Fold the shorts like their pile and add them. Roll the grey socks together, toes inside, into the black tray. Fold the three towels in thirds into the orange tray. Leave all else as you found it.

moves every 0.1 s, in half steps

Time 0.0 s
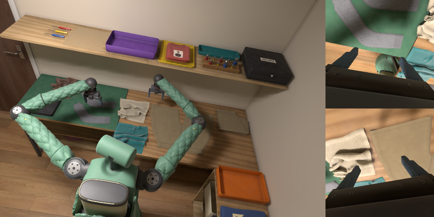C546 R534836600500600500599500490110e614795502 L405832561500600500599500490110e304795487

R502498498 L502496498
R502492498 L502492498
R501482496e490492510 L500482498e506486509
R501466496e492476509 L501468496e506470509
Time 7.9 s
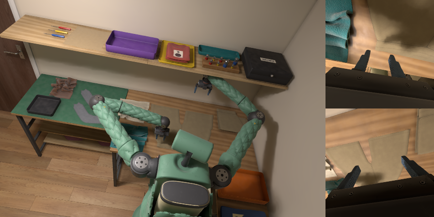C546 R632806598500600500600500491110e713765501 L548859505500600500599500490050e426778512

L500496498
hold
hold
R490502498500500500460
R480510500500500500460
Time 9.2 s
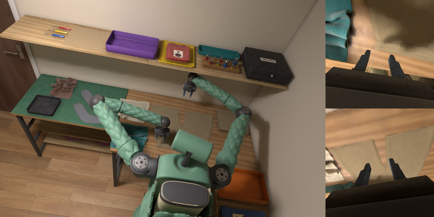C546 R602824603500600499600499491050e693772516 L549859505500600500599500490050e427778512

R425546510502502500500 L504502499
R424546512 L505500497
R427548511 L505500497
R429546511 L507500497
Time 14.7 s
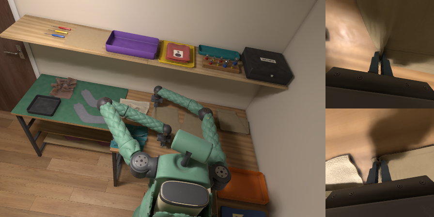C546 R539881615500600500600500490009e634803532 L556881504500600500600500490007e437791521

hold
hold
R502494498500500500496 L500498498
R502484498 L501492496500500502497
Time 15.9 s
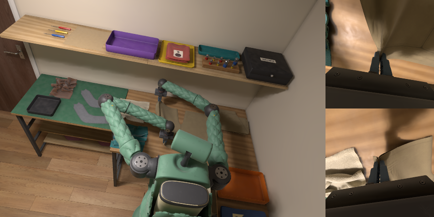C546 R545858614500600500600500490004e642790532 L559868504500600500600500490005e440783522

R540440495 L523468496
R544442494 L525468495
R548446493e527480495 L528470493
R550446493e528474493 L530470493
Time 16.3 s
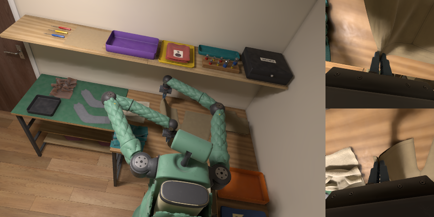C546 R556845613500600500600500490004e652784531 L565861503500600500600500490005e445779525

R554448492e530480493 L531472496
R559452491 L534474494
R563454491501500504500 L536474494500500502500
R567460492501500506500 L536478493501500506500e549482521
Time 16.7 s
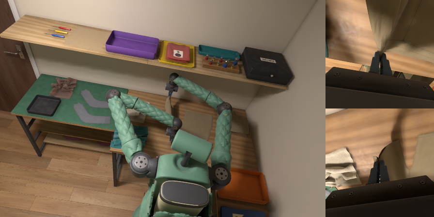C546 R568835612498600501600502490004e663778528 L572856503499600500600501490005e452775528

R571462491500500510500 L540478493500500508500e555478522
R571462489502500513500 L542480494500500508500
R573470489502502513500 L540482491500500508500
R573474491500500510500 L540484493500500510500
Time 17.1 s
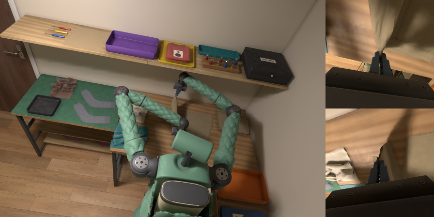C546 R584829610489599502599511490004e680778523 L580852502492600501599508490005e465770533

R575478492500500510500e559512477 L542486494500500510500
R575482490502500513500e559516477 L542488492502500509500
R577484490502500513500e565520469 L544490492502500509500
R578490488500500512500e556524474 L544494492500500508500
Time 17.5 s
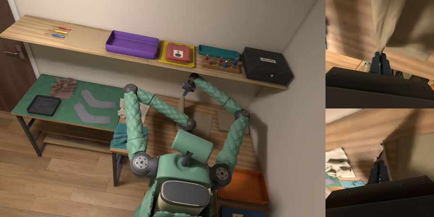C546 R601825608481598502598519490004e696779515 L590850501485599502598515490005e481766537

R575494490500500512500e554526472 L542496494500500508500
R575500490502500513500e555526470 L540498493500500508500
R573502491502500511500 L540500493500500508500
R575504492502500511500 L540500493500500508500
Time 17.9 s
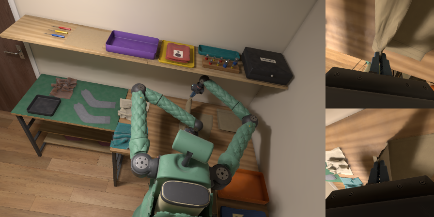C546 R618826606472596503596528491004e710783507 L599851500479598502597521490005e495765539

R571508491500500512500 L538502493502500509500
R571510491500500512500 L538504493502500509500
R569516491502500511500e541530467 L538508493500500508500
R567522490502500511500e536530470 L536510493500500508500e558508503
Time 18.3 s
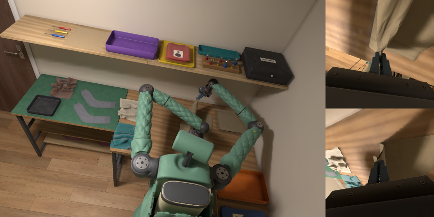C546 R633830605464593504593536491004e722789498 L608853499473596503596528490005e509765540

R565524492502500513500e534534470 L534512494500500508500
R563526491502500513500 L534512494500500510500
R561532491502500513500 L532516494500500510500
R556534494502500511500 L531516496502500509500
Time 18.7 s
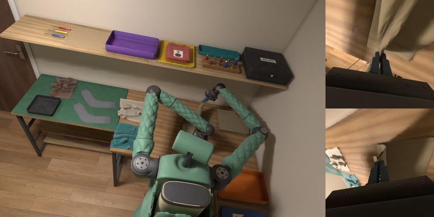C546 R648837603455589505589545492004e731795490 L616856498466594503593534490005e522766539

R552538493502500511500 L527520495502500509500
R548542493500500512500 L525520495500500508500
R546544494500502512500 L523522494500500508500
R542546496502502511500e512536482 L522524494500500508500
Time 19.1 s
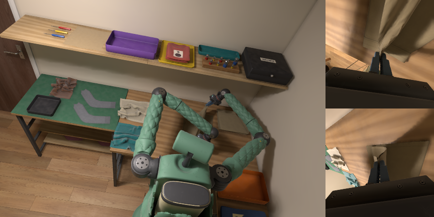C546 R657846602449586505585552491004e736803483 L622860498460592504591540491005e533769539

R538548495502500511500e509532483 L520524493500500508500
R534548494502500511500 L517526495500500508500
R527552495502500511500 L513530496500500508500
R523552498502500511500 L509526498501500506500
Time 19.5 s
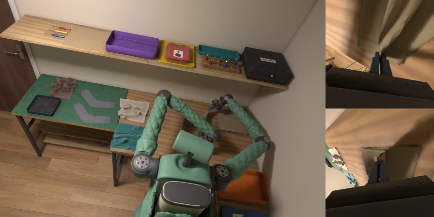C546 R666859601441580506580559492004e740810478 L626868497454589505588546491005e542772538

R516554499502500509500 L507528497501498506500
R513556496501500506500 L505530497
R509552498501500504500e488532508 L503528496501500504500
R506544499501500504500e488526508 L501522496
